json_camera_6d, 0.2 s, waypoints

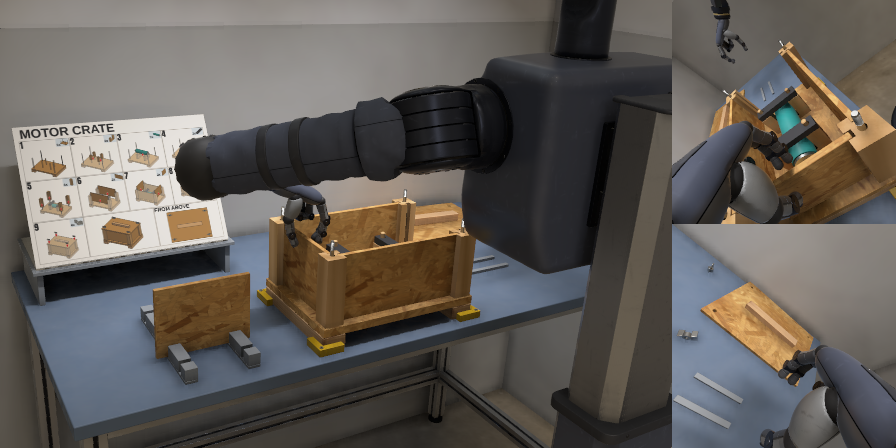R 427 -86 1826, -4 94 35, -48 -33 82, 63, tips 15 8 124, 24 85 125, 6 85 125, -10 40 66, -21 39 59. L -59 28 1504, -1 93 38, -86 19 -48, 34, tips 15 -22 124, 23 -71 126, 6 -71 125, -10 -40 66, -22 -39 60. Base. Camera 737, 4 -94 -35
{"right": {"position": [0.427, -0.086, 1.826], "rotation": [-0.878, 0.133, -0.460, -0.477, -0.325, 0.817], "gripper": 0.063, "thumb": [0.015, 0.008, 0.124], "index": [0.024, 0.085, 0.125], "middle": [0.006, 0.085, 0.125], "ring": [-0.010, 0.040, 0.066], "little": [-0.021, 0.039, 0.059]}, "left": {"position": [-0.059, 0.028, 1.504], "rotation": [0.513, 0.326, -0.795, -0.859, 0.187, -0.477], "gripper": 0.034, "thumb": [0.015, -0.022, 0.124], "index": [0.023, -0.071, 0.126], "middle": [0.006, -0.071, 0.125], "ring": [-0.010, -0.040, 0.066], "little": [-0.022, -0.039, 0.060]}, "base": [0.000, 0.000, 0.000]}

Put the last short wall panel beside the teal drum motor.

{"right": {"position": [0.428, -0.086, 1.826], "rotation": [-0.878, 0.133, -0.460, -0.477, -0.326, 0.816], "gripper": 0.063, "thumb": [0.015, 0.008, 0.124], "index": [0.024, 0.085, 0.126], "middle": [0.006, 0.085, 0.125], "ring": [-0.010, 0.040, 0.065], "little": [-0.021, 0.039, 0.059]}, "left": {"position": [-0.064, 0.001, 1.488], "rotation": [0.512, 0.325, -0.795, -0.859, 0.186, -0.477], "gripper": 0.035, "thumb": [0.014, -0.021, 0.124], "index": [0.022, -0.072, 0.126], "middle": [0.005, -0.072, 0.126], "ring": [-0.010, -0.040, 0.066], "little": [-0.022, -0.039, 0.060]}, "base": [0.000, 0.000, 0.000]}
